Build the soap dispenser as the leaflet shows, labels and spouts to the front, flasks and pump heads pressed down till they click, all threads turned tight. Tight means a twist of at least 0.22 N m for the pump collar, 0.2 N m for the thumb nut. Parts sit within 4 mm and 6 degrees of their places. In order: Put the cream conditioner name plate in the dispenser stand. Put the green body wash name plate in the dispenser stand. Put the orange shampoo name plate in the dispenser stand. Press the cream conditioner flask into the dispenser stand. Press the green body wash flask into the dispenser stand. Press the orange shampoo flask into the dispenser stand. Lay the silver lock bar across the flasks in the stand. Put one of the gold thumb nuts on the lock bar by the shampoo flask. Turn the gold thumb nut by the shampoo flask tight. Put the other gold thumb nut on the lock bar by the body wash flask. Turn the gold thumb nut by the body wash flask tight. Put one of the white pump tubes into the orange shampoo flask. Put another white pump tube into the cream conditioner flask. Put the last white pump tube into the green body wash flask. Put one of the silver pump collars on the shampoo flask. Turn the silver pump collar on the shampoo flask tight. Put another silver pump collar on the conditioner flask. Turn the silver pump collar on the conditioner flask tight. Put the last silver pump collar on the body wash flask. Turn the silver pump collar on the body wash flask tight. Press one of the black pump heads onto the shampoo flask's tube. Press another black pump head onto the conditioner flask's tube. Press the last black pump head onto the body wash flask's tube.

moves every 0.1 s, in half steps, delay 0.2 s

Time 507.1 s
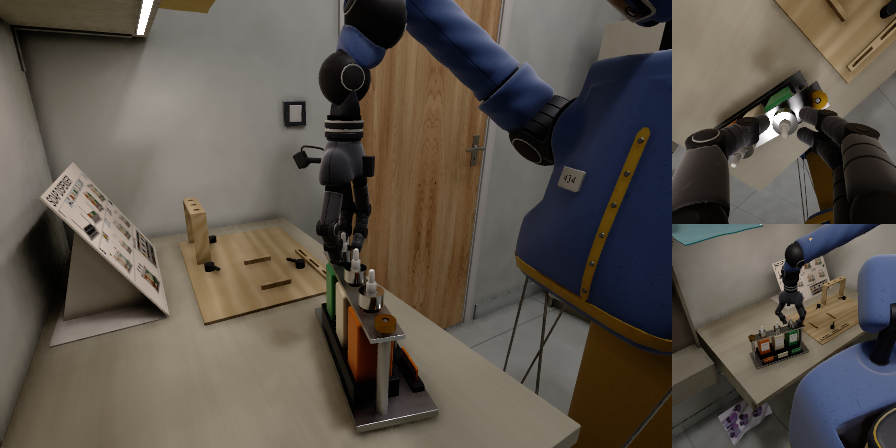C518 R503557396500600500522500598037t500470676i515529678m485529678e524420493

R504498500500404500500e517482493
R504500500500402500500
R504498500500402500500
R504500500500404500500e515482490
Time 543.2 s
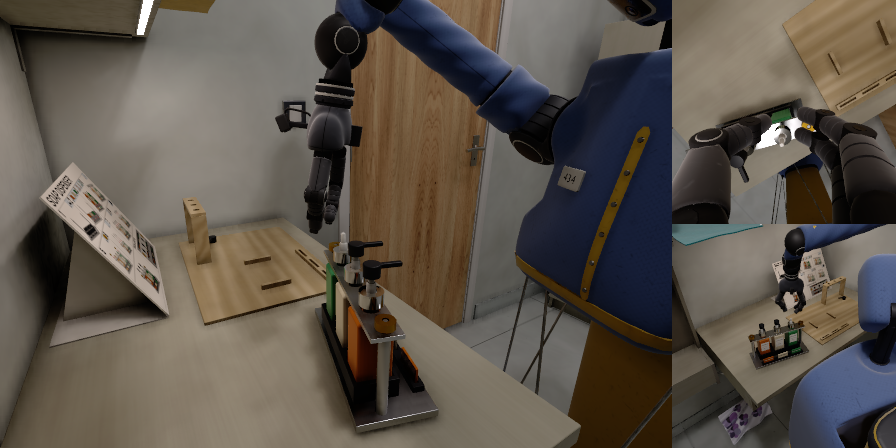C518 R488546403487599500523503597031t500472677i515526678m485526677e517433510

R433532590488554499500
R432528589488554499500
R433530590487554498500
R431530591489552497500e510552578
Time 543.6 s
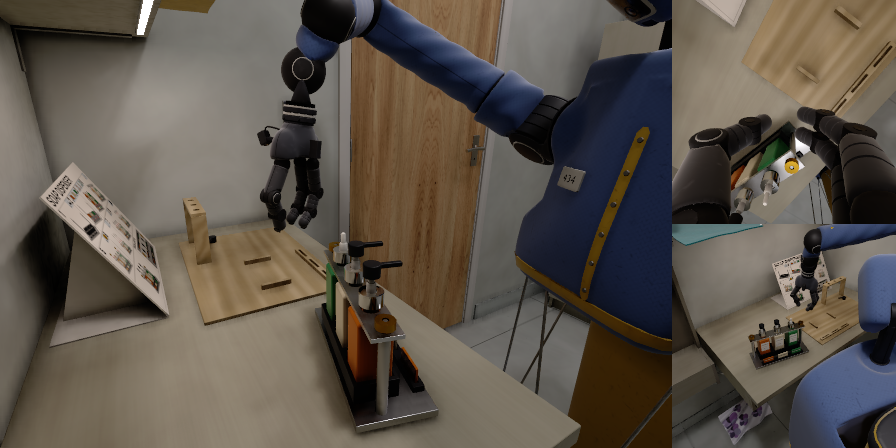C518 R473553423487599496560511579032t500472677i515526678m485527678e517445530

R433528590489552497500e513548570
R433528590489554497500e513550568
R431528591489554497500e512552564
R433526590488552495500e512550557
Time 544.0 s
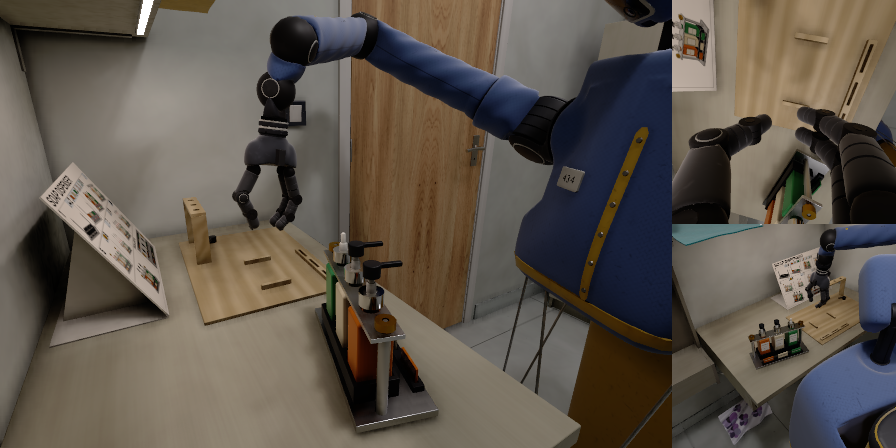C518 R458561443488599492587514548032t500472677i515526678m485527678e520456546

R433526590488552495500e512550552
R432524593490554494500e511548546
R434524592490554494500e509544538
R431524591490554494500e505544531
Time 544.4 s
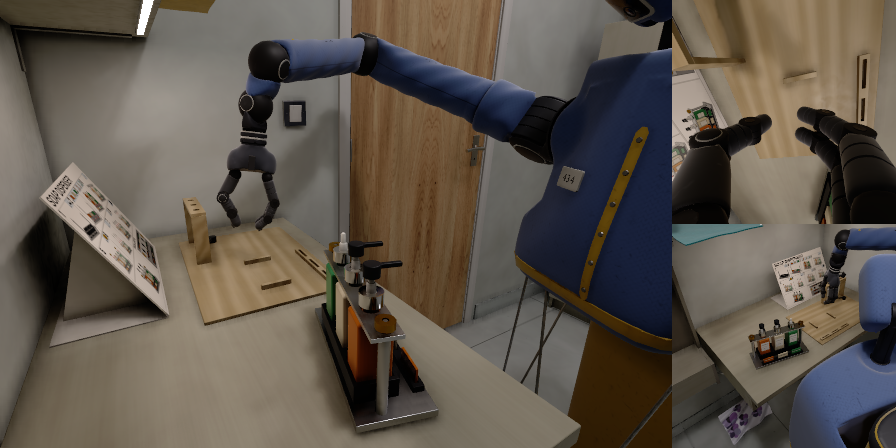C518 R443567463489599487599512509032t500472677i515526678m485527678e523465557

R431524591489554492500e502542526
R433524590489552492500e500542521
R431524591489552492500e496540514
R431526591491554491500e491538505
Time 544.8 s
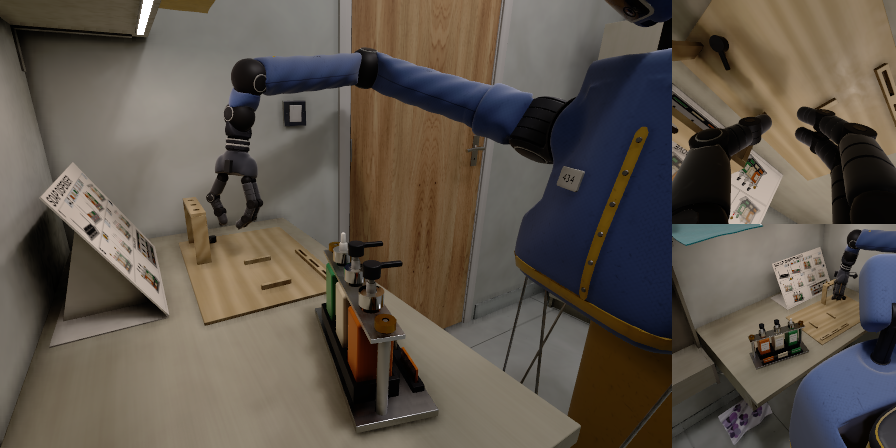C518 R428573484490598483595504468032t500472677i515526678m485527678e524474563

R431530587490552490500e484538495
R435534578491548491500e478538489
R450532551494536494500
R469526523496520497500
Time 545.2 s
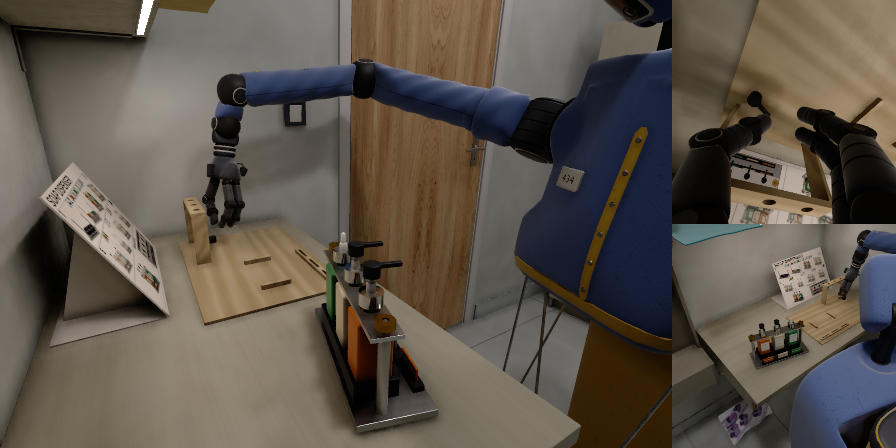C518 R412580503491597479575493434032t500472677i515526678m485527678e521481562

R486518503500508500500
R497514495
R500506491
hold
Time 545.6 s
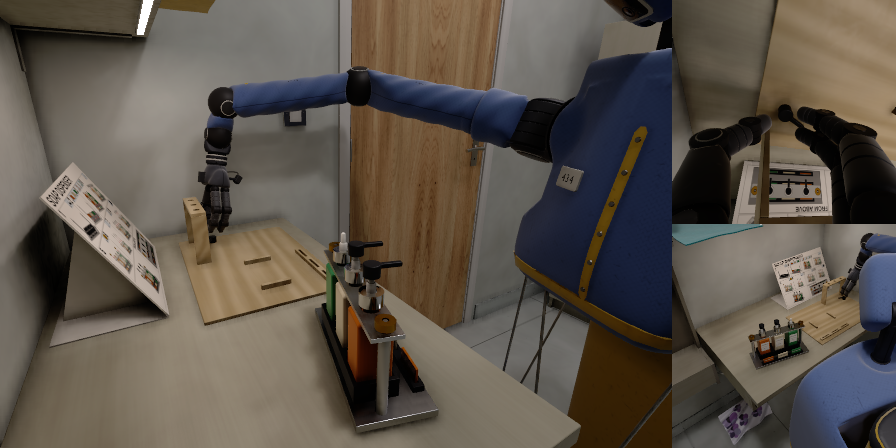C518 R406586509491597478565489425032t500472677i515526678m485527678e519485560

hold
hold
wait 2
R504494500
hold
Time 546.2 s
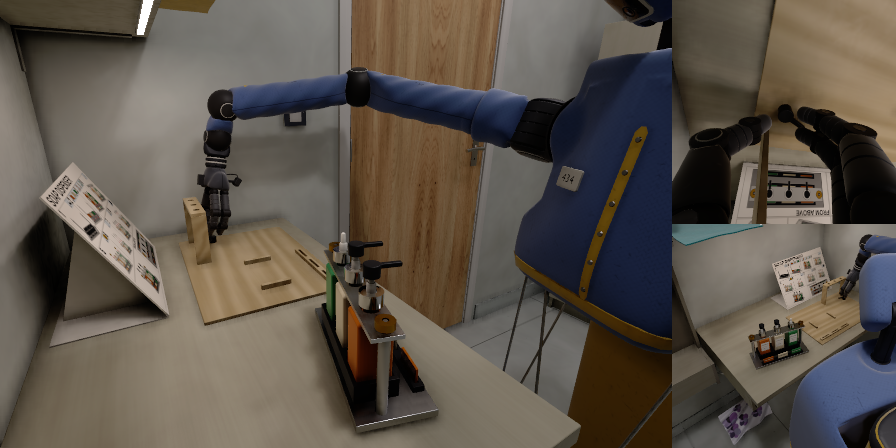C518 R406587508491597478565489425032t500472677i515526678m485527678e519485560

R502494499
hold
hold
R501504493
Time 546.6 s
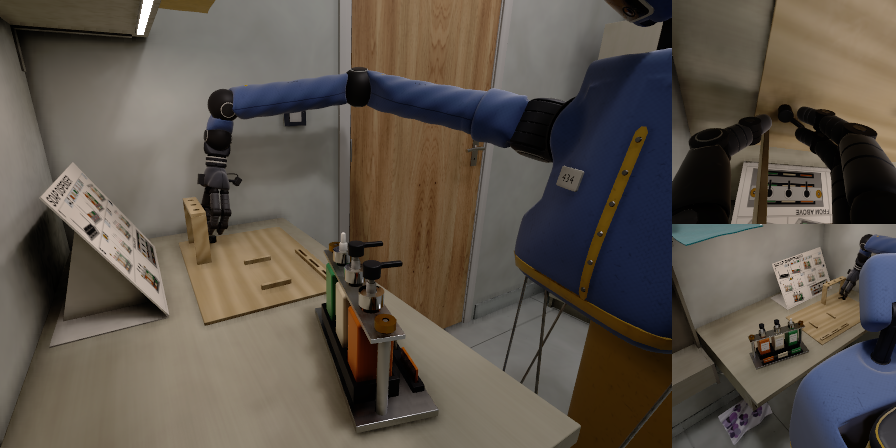C518 R406587508491597478565489425032t500472677i515526678m485527678e519485560

R499512489
R495518487
R495520487
R497516490
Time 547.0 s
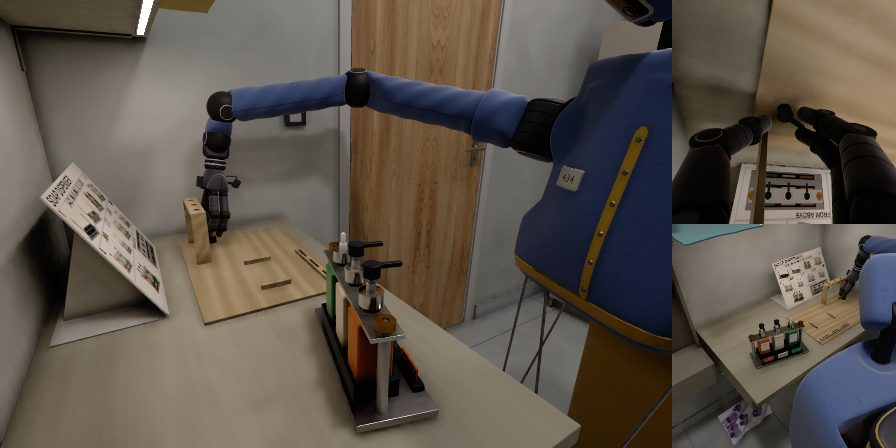C518 R405590506491597478565489425032t500472677i515526678m485527678e517486559

R499508494
R501504497
Rm500499500
hold
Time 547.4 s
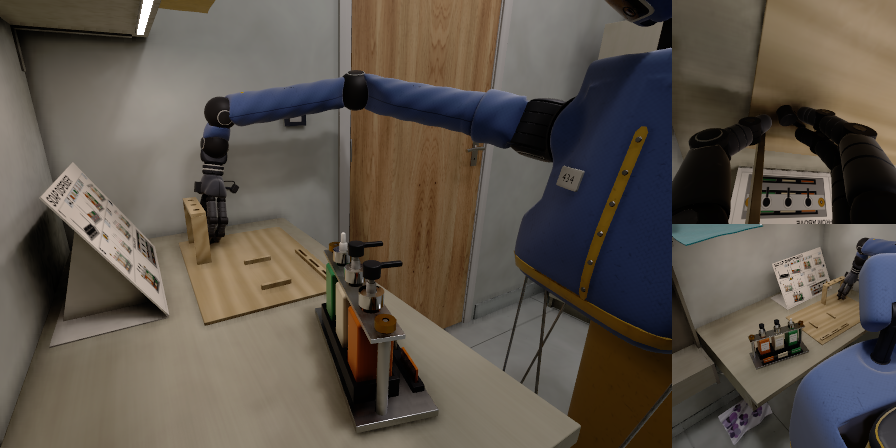C518 R404592505491597478565489425032t500472677i515526678m485526678e516487558

hold
R503500501t500506500i500492500m500492500
R503498501i500490500m500490500
R502498499501502502500i500496500m500494500
R503500501t500506500i500501500m500494500
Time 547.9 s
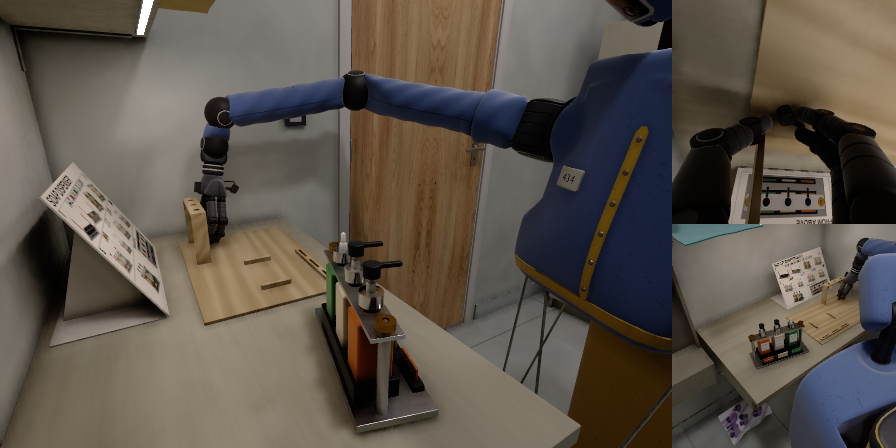C518 R404592505491597477565489425024t500476677i515522678m485524679e516487558

Rt500502499i500499499m500498499
Rt500505498i500495499m500495498
R504500500t500507497i500492498m500492497
R514496504t500508497m500491497
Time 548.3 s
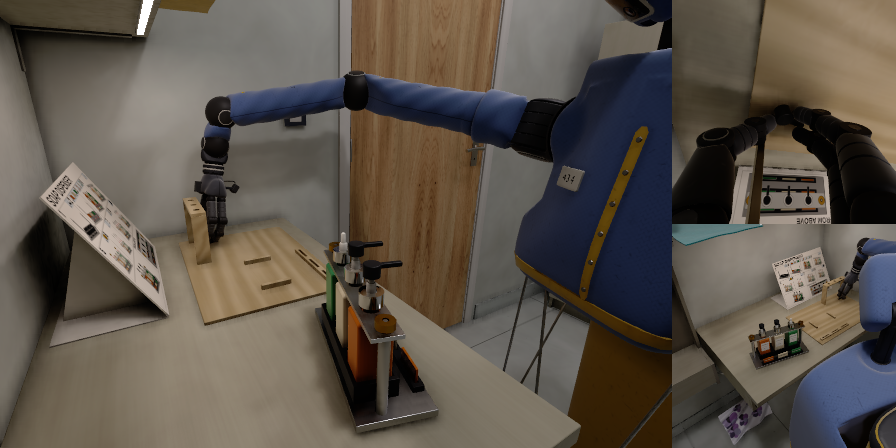C518 R404592505490597477565489425021t500479677i515520678m485523678e517488559

R523494508500500500500i500493498m500493498
R537494514i500492497m500496499
R545494517t500505499i500493498m500500501
R546494518m500501501e526500532
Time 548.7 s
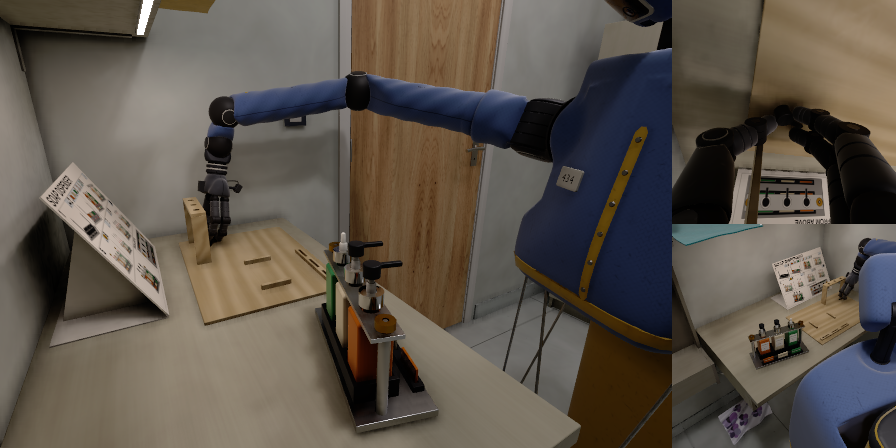C518 R408592507490597477565489425016t500480676i515520678m485517677e520488563

R542496514t500502499i500495498m500500501
R531498511
R522500507t500502499
R513498502
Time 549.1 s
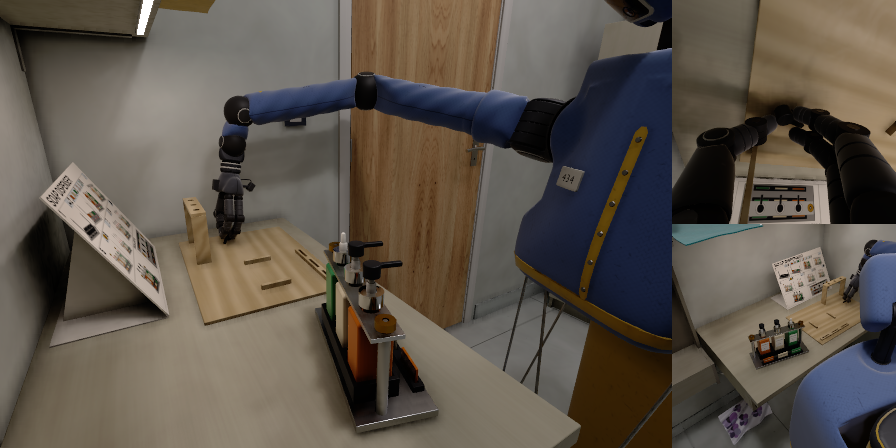C518 R416591510489597478565490425017t500480676i515520678m485517678e527488570

Rt500504499i500495499m500500499
Rm500500499
Rt500505498i500494498m500499499
Rt500502499i500496499m500501500
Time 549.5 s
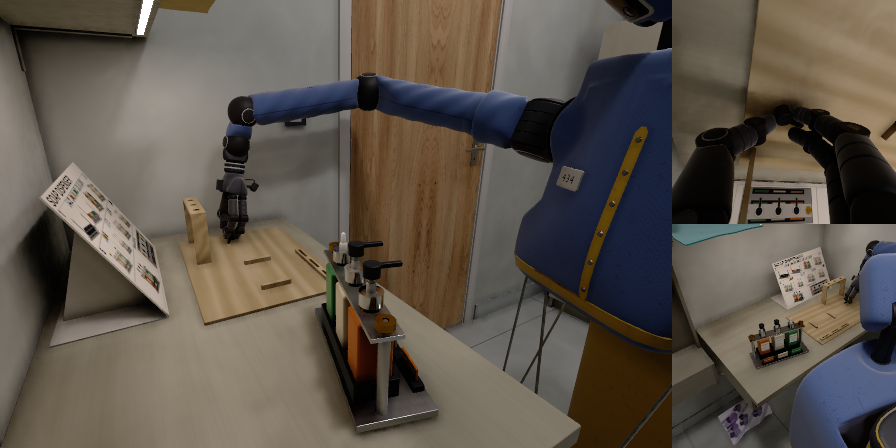C518 R418592511490597477565489425016t500480676i515520678m485517677e527488571

Rt500501500i500498500m500500501
Rt500499500i500501500m500501500
Rt500498500i500502500m500502500
R502494499t500496500i500503499m500504500
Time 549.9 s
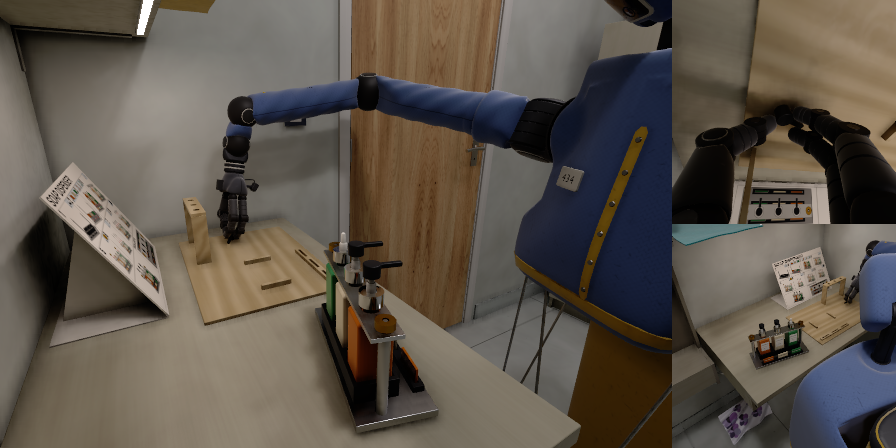C518 R418592511490597477565489425017t500479676i515521679m485517677e527488571

R502490499t500495500i500504499m500505500
R502484499t500492500i500507500m500510501
R504474498m500509501
R504468498502496499500m500507501
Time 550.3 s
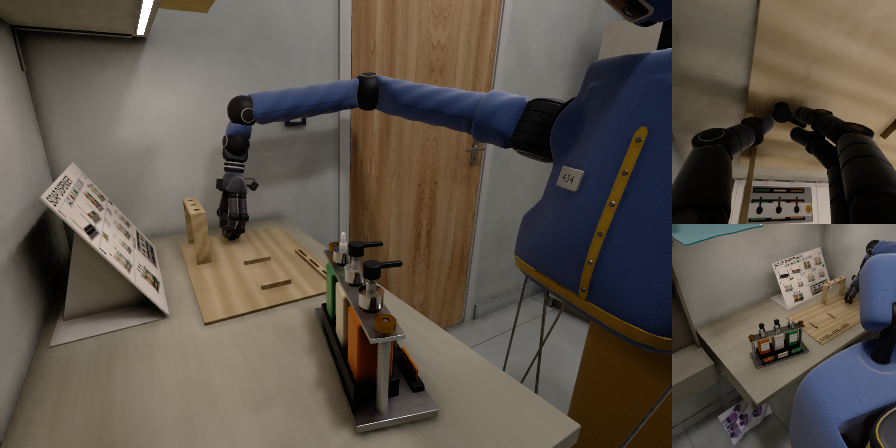C518 R418590511490597477565489425028t500473676i515525678m485522677e528487571

R504468495506480503500
R504474491512460505500
R508484494517440507500m500501500e479468466
R512494496520428508500e477464462
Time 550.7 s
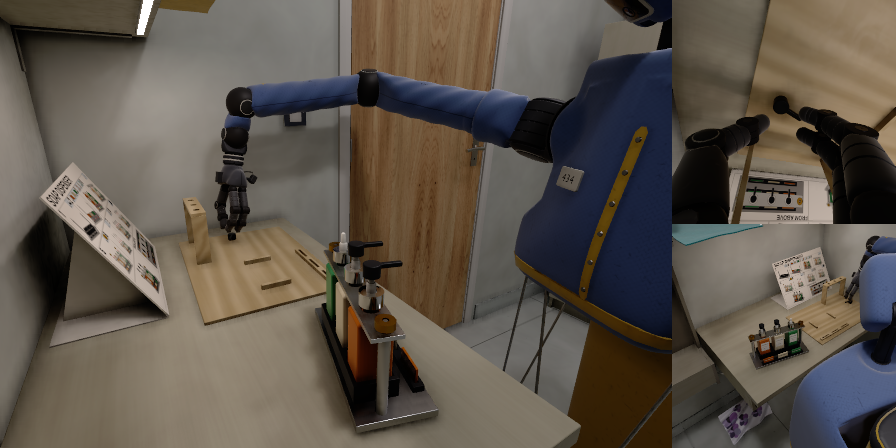C518 R418585510491598480576493435037t500470676i515529678m485529678e527483569

R515500499521422505500
R514500501520420503500
R506496503519420501500
R500492504518422500500e473468449
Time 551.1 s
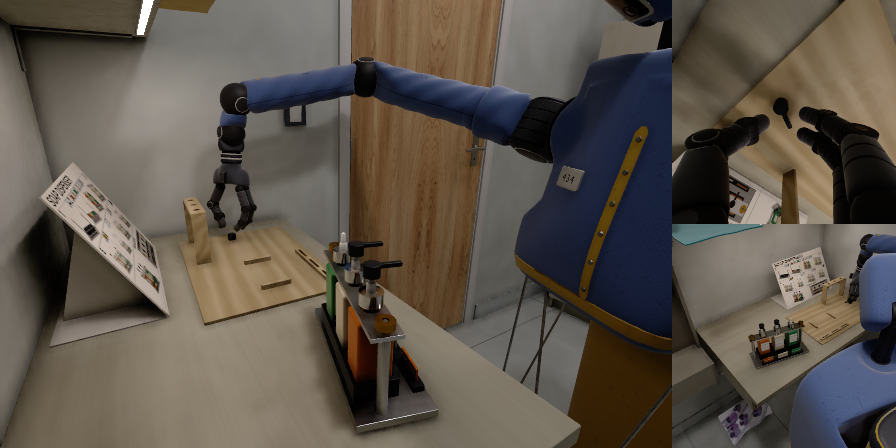C518 R421585511496599490599503487037t500470676i515529678m485529678e523476562

R493490499515434499500e472470447
R489490497511452499500e475480452
R492500498506472499500
R497506499502488499500
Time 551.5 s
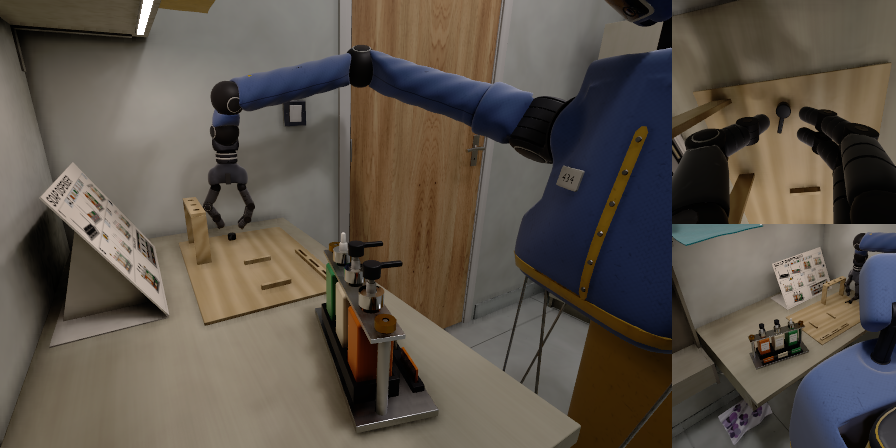C518 R419584511499600499594501535037t500470676i515529678m485529678e519469553

R502504499
hold
hold
hold
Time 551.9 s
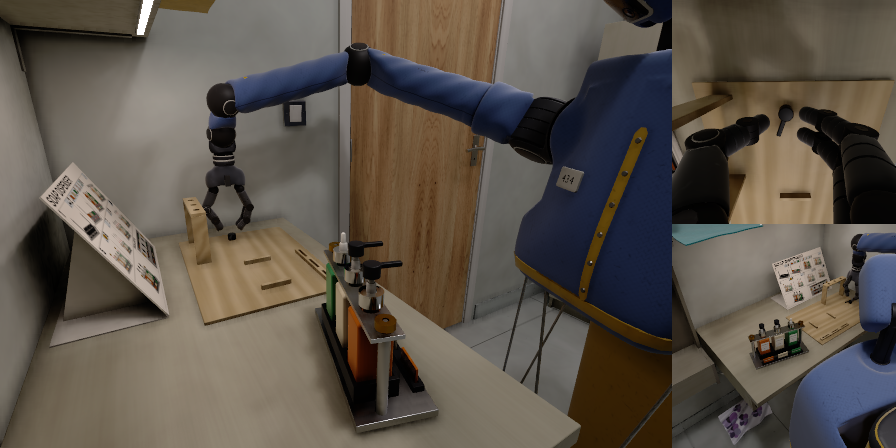C518 R418585511500600500592500540037t500470676i515529678m485529678e518469552

R502496499500486500500t500502500i500498500m500498500
R500498500500474500500t500510497i500491498m500492498
R500506500501480502500t500502500i500497500m500498500
R502516499501490502500t500511497i500490497m500491498
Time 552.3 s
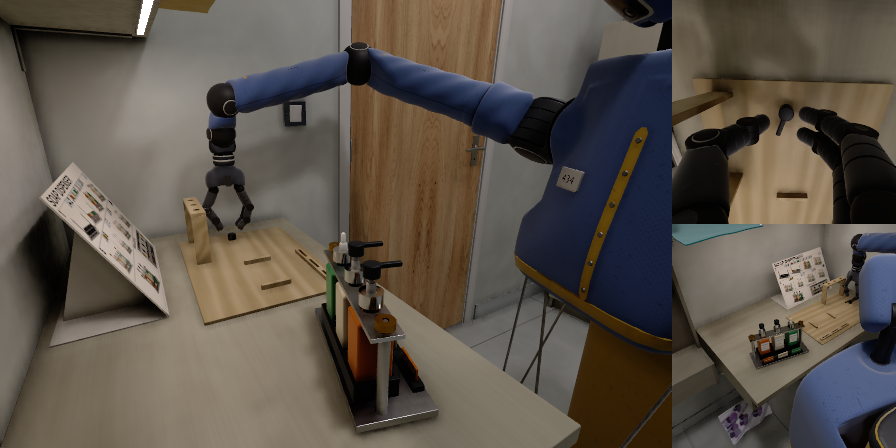C518 R418585511500600500587500549032t500472676i515527678m485527678e518469551

R504526500t500497502i500502501m500502501e488532502
R504528498i500503501m500502501e486546508
R502524499500500500500
R502514499
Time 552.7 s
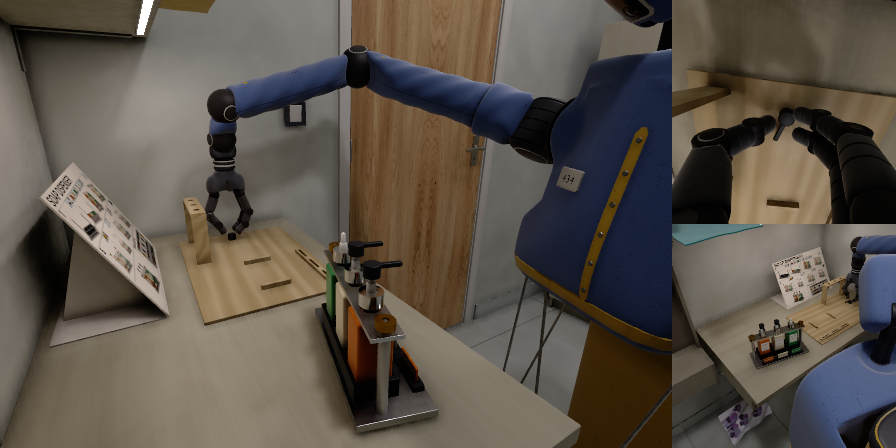C518 R418591511500600500585500553027t500475676i515523678m485524678e517473553

hold
R504498498
hold
hold
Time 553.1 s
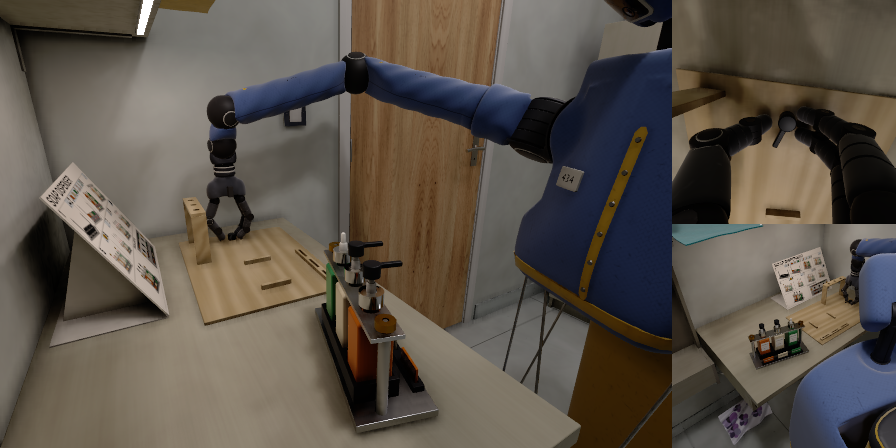C518 R418593511500600500585500553031t500473677i515526678m485526678e516475553

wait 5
Rt500509500i500491500m500492500
R503498501t500503499i500498499m500498499
Rt500511496i500490497m500491497
Rt500520491i500483494m500484494
Rt500526488i500479492m500479492
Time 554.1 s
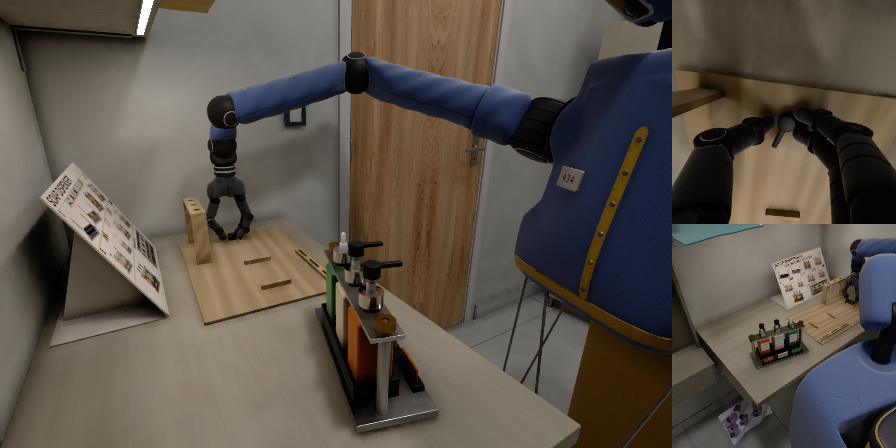C518 R418593512500600500585500553022t500478676i515522678m485522678e516475553

Rt500522490i500481493m500482494
hold
hold
hold
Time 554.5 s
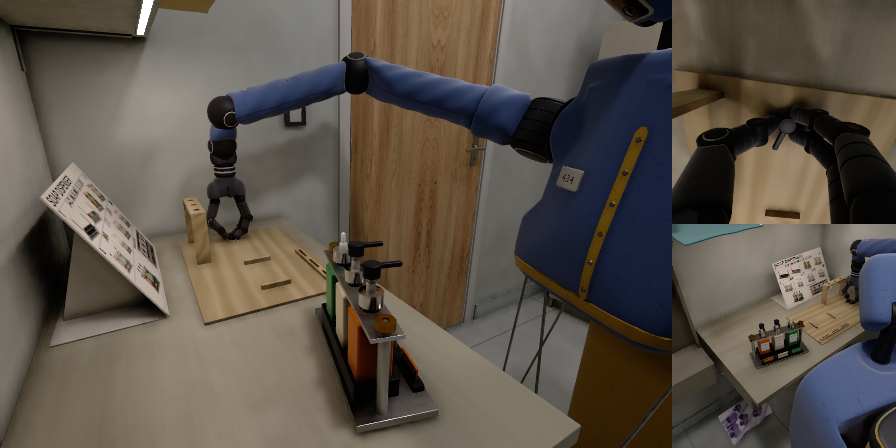C518 R418593512500600500585500553011t500484674i515518676m485517676e516475553

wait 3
R503486496
R505476493500498500500
R515470481500492500500
R529468464500486500500
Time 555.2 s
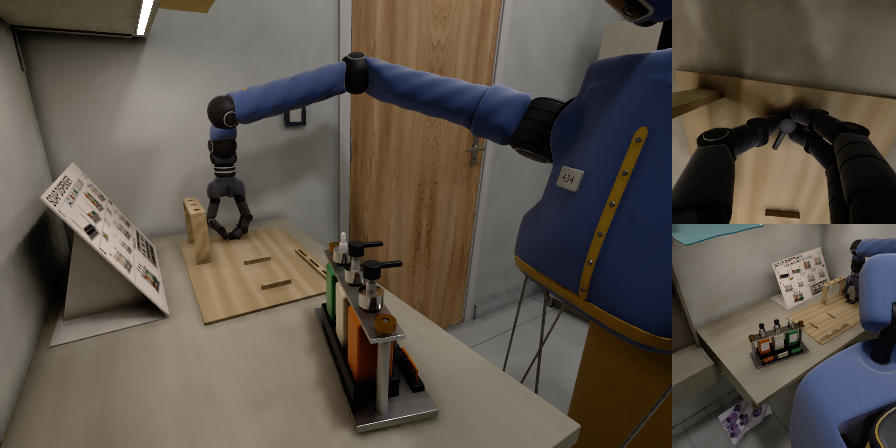C518 R418592512500600500585500553011t500484674i515518677m485517676e517474553

R547466439500476500500
R562464417500466500500
R569462409500462500500e509472495
R573464407500462500500e506470490
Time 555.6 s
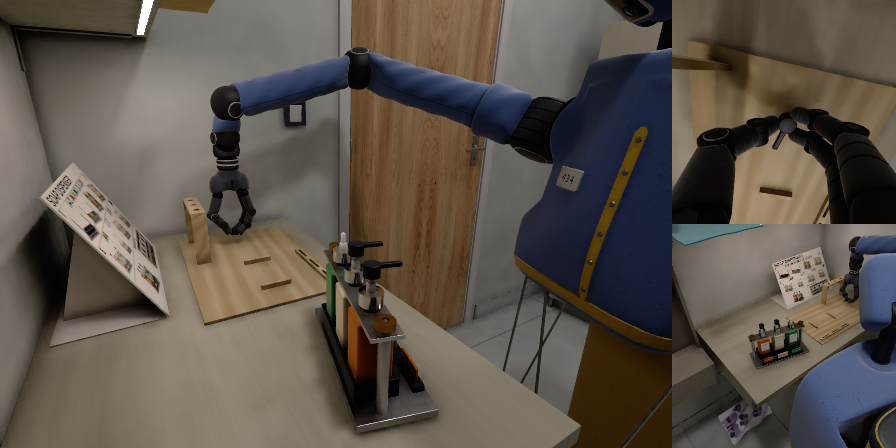C518 R425586502499600500577500564011t500484674i515518677m485517676e519469554

R570464406499462498500e501474486
R570464406499462498500e500474482
R569462409499462498500e499474480
R571460408499462498500e498472476
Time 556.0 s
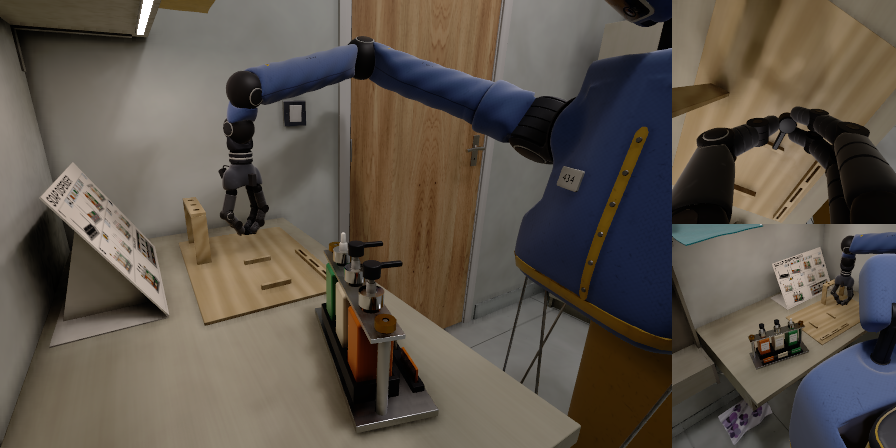C518 R440578482499600500555501583011t500484674i515518677m485517676e521462552

R571458408499462498500e497470472
R570458406499462498500e494470467
R570456406499464498500e494468463
R569458409499464498500e494468460
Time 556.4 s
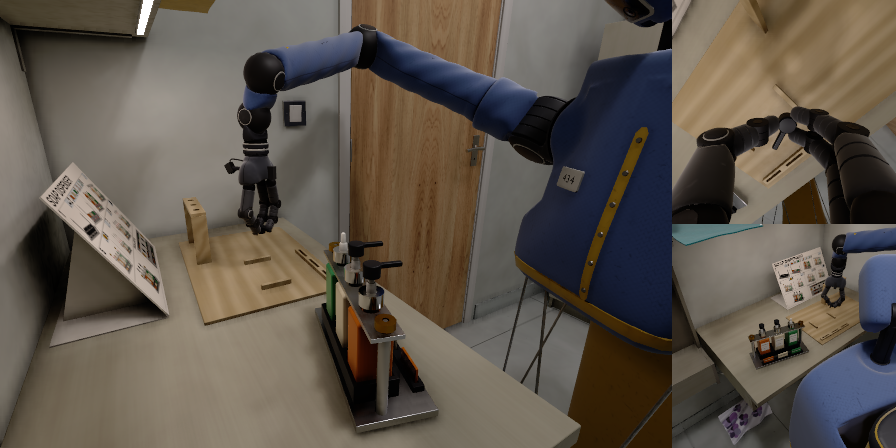C518 R455570462499600500529501596011t500484674i515518677m485517676e521454546

R569456409499464498500e494466455
R566454408499464498500
R568454407499464498500
R569456409499464498500
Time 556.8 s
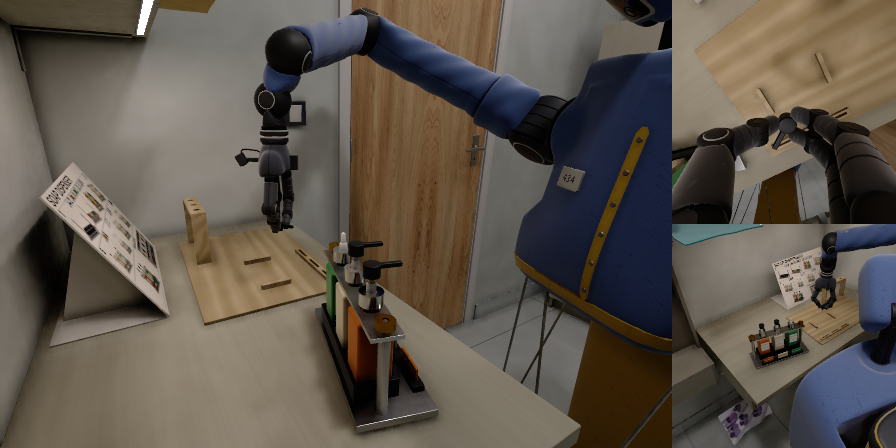C518 R469561443499600499503501600011t500484674i515518677m485517676e520446536

R569454409499464498500e497462440
R566452408499464498500e500458436
R568452407500464500500
R566456408500464500500
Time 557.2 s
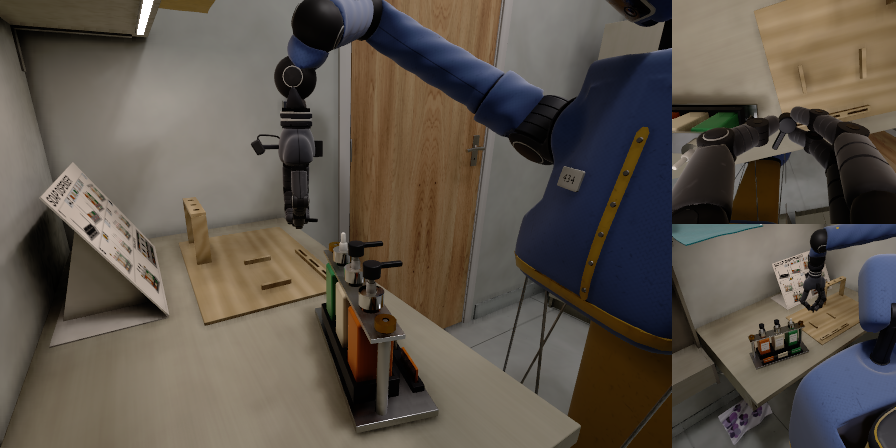C518 R483552423499600499476500597011t500484674i515518677m485517676e520437523

R566460408501464497500
R566466411501466497500e502470431
R551480430499474498500e501480447
R534496457499484498500
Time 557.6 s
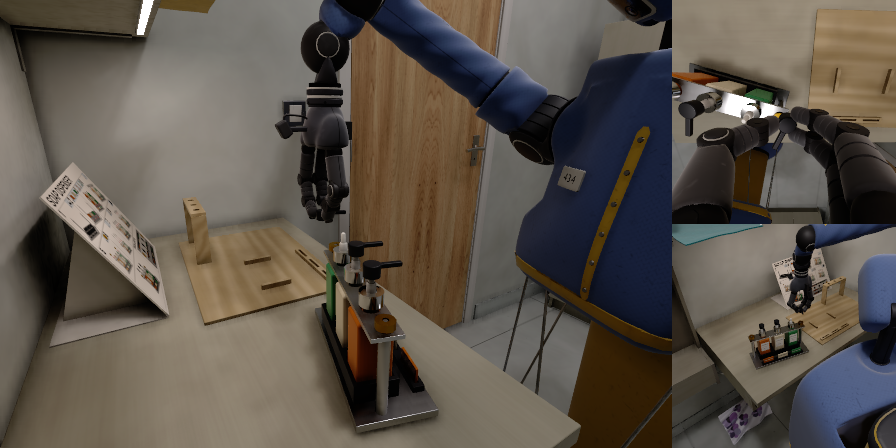C518 R497543404499600500451500587011t500484674i515518677m485517676e520429507

R516508480499492498500t500520491i500481492m500483493
R505512493
R501508497
hold
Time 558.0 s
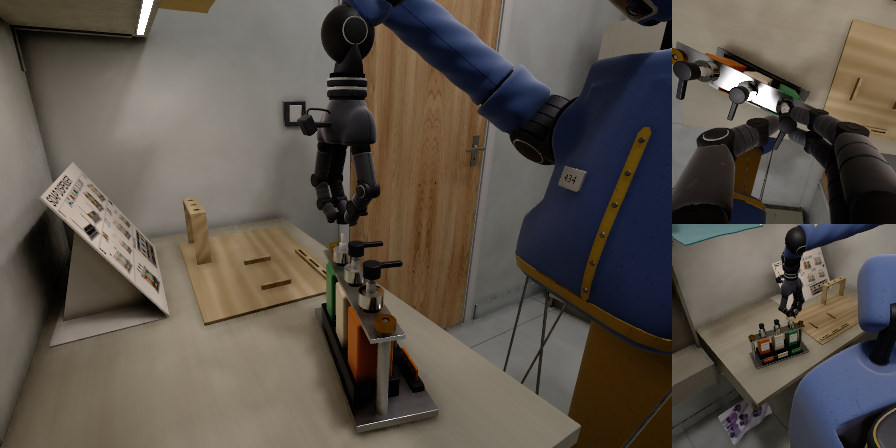C518 R503543396500600500442500581011t500483674i515517677m485517676e519428501

hold
hold
R504498498
hold
hold
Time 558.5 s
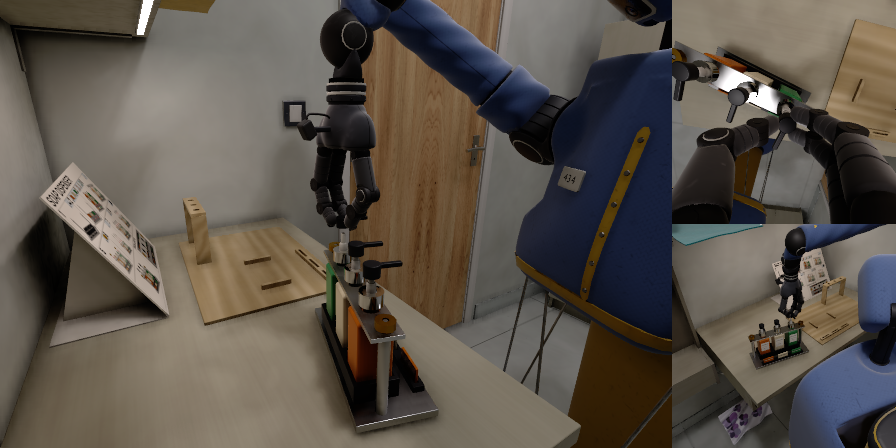C518 R503544396500600500442500581011t500483674i515517677m485517676e519428502

R503502496503500501500
R503506496508500502500
R502510495510500502500
R502510495
R502510499
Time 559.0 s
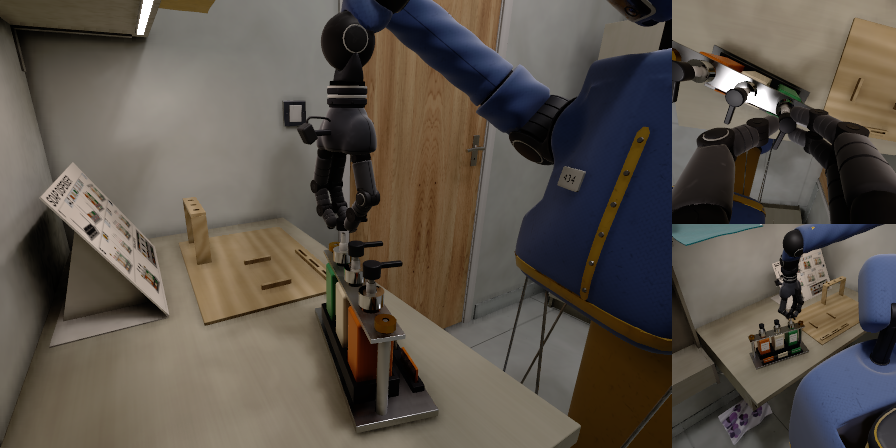C518 R503546395499600504442496581011t500483674i515517677m485517676e519427497

R503508501
R503506501
R504506498
R504506498
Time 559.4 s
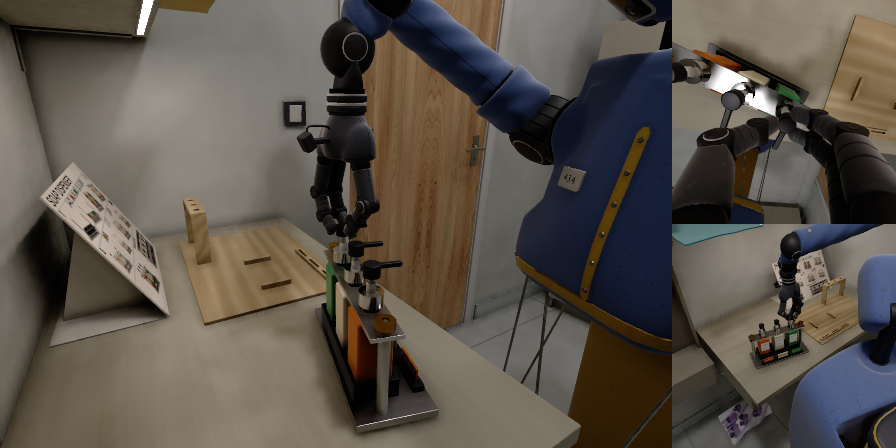C518 R503548395499600504442496581011t500483674i515517677m485517676e518429496

hold
R502498499
hold
hold
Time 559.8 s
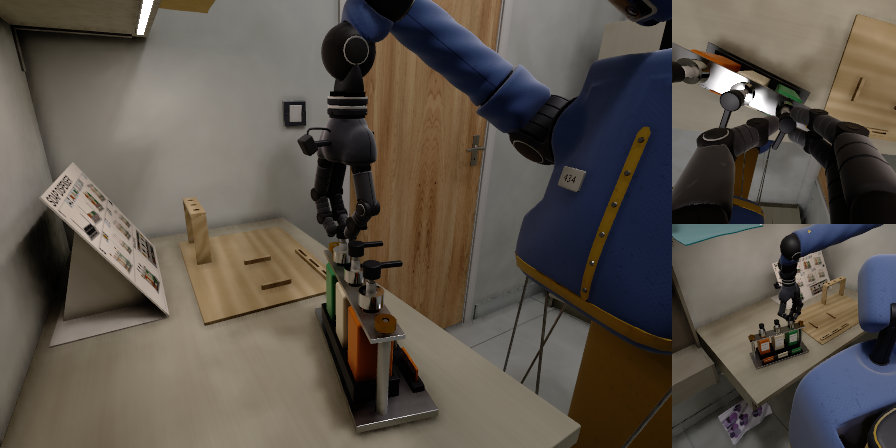C518 R503548395499600505442496581011t500483674i515517676m485516676e517429496

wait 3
R504504498
R504508498
R502514499
R502518499
R502518499t500521490i500483494m500484494
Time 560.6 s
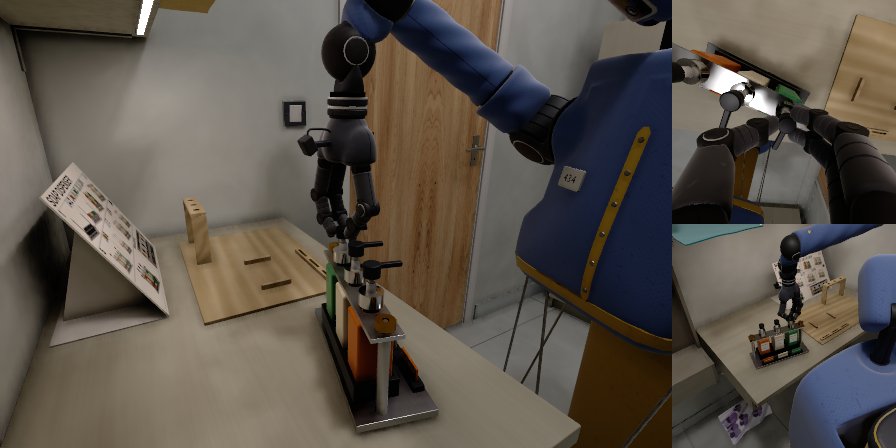C518 R503549395499600504442496581011t500483674i515517676m485516676e517429496

hold
R502508499
R502500499
R503496501
R503494501
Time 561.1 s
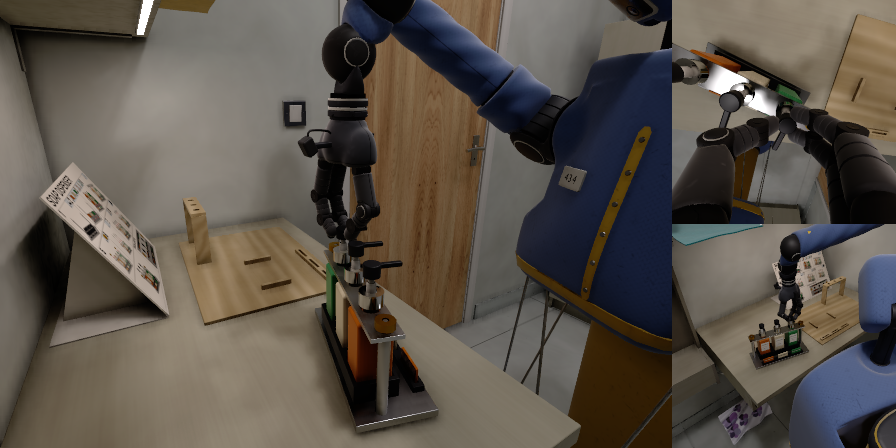C518 R503549395499600505442496581011t500483674i515517676m485516676e517429496

R502494499
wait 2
Rt500511496i500491497m500492497
R504496498t500501500i500499500m500499500
R504492498t500499500i500501500m500501500
R504488498t500498500i500503500m500503500
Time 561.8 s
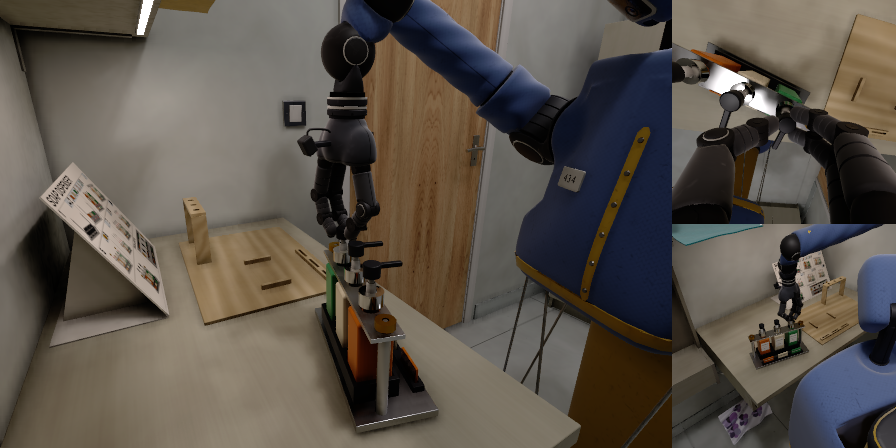C518 R503549395499600505442496581012t500482675i515517677m485517677e517429496

R504478498t500497499i500503499m500504499
R504470498t500491500i500509500m500509500
R506466499t500487501i500513500m500513501
R513466500i500511501
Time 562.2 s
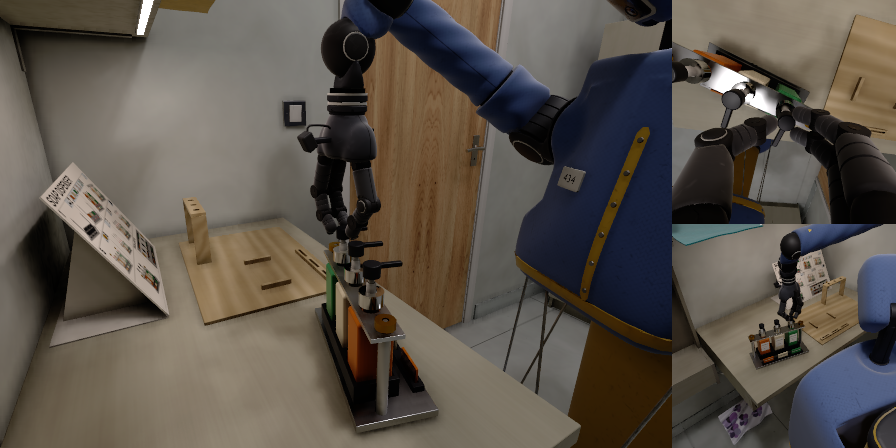C518 R503546395499600505442496581019t500479675i515521677m485520676e519427497

R534470504t500493501
R557472513498500501500e520484525
R576472519e523482535
R586470520e522484536
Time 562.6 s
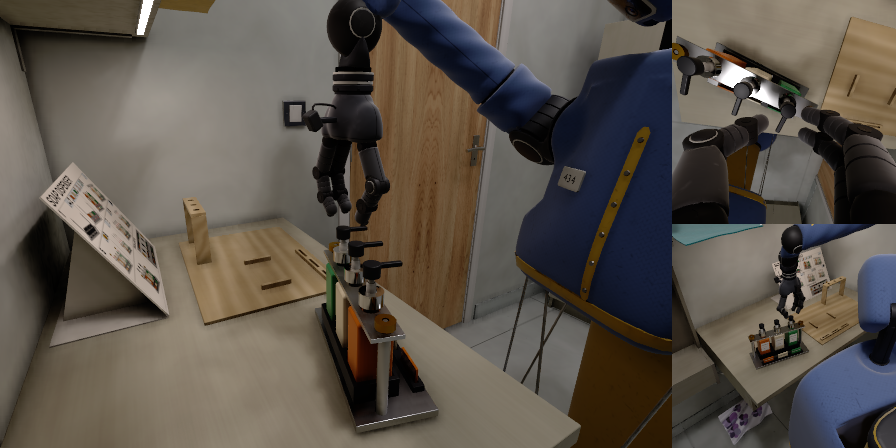C518 R508539396499600504442496581043t500467676i515532678m485532678e523424500

R582472517499500498500e520488533
R567476514e516492530
R546482509e510496522
R530490505e503500514
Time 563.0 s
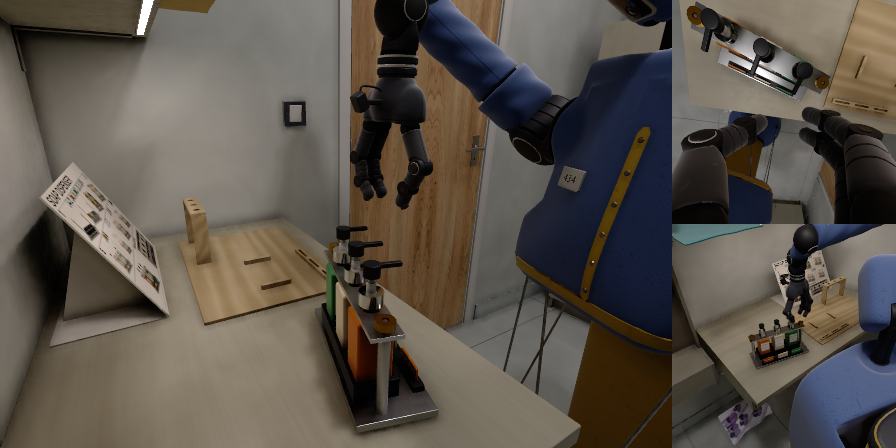C518 R525533401498600503442497581044t500466676i515533678m485532678e528420506

R516496500499500498500e500502509
hold
hold
hold
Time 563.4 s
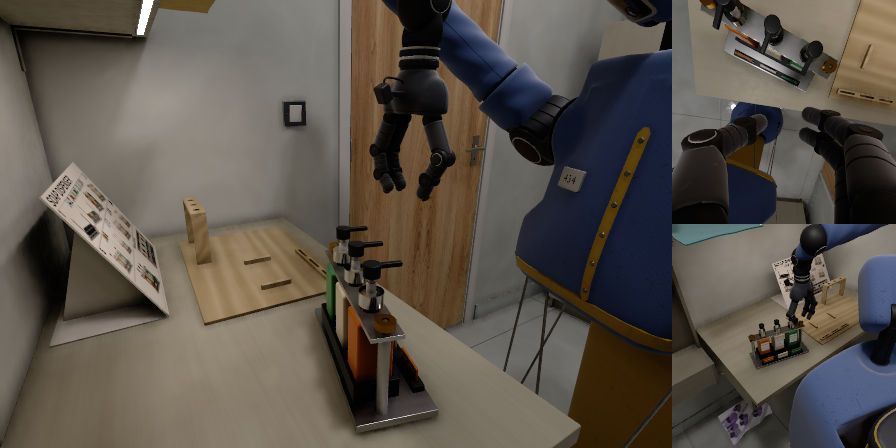C518 R530532402499600502442497581044t500466676i515533678m485532678e529419508

hold
hold
hold
hold
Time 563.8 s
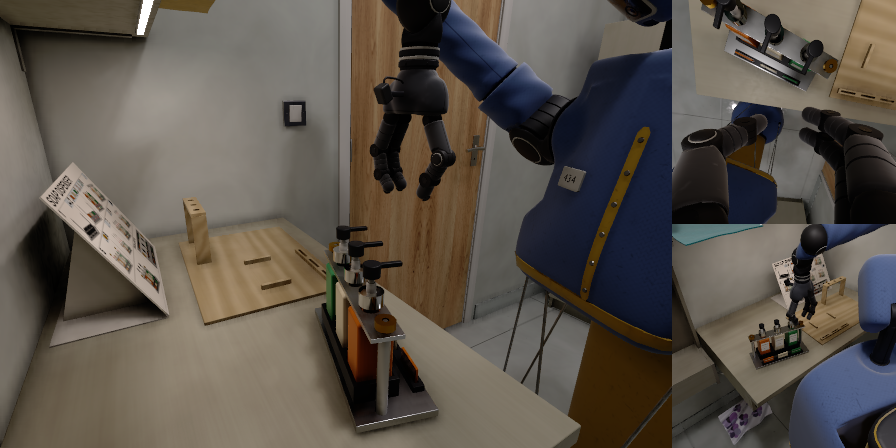C518 R530532402499600502442498581044t500466676i515533678m485532678e529419508

hold
hold
hold
hold
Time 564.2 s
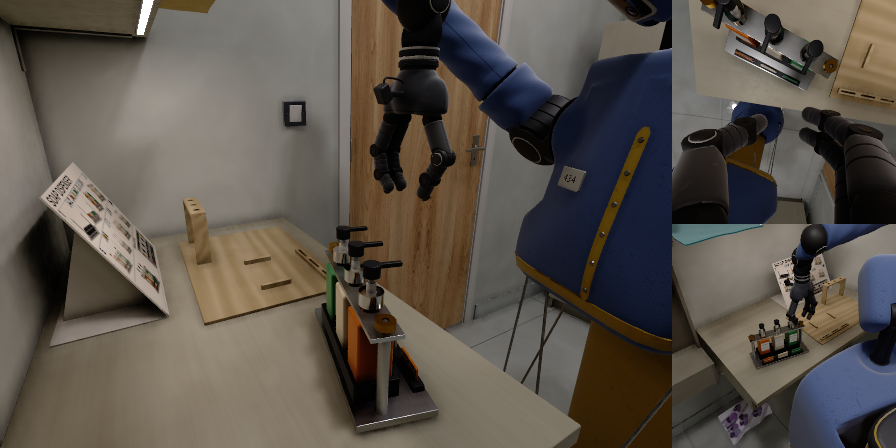C518 R530532402499600502442498581044t500466676i515533678m485532678e529419508

hold
hold
hold
hold
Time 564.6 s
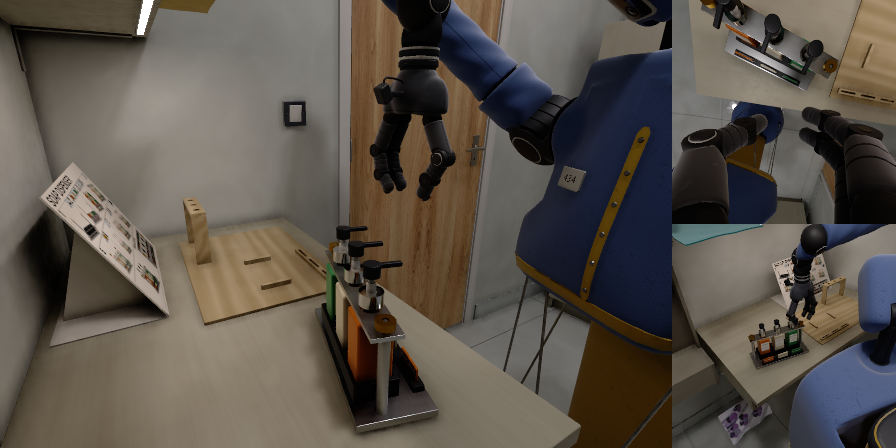C518 R530532402499600502442498581044t500466676i515533678m485532678e529419508

done
